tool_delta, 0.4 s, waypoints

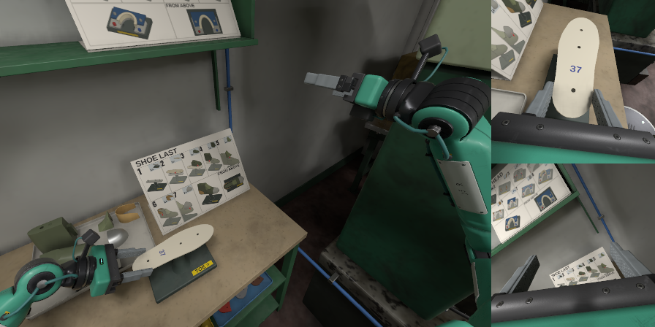R 173 140 457, -61 7 79, 74 39 54, 110. L -282 568 293, 67 58 46, 57 -1 -82, 60. Base. Head -14 37. Camera 706, 0 61 79, 100 0 0

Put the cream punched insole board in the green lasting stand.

R500500500 L496497498500500502490
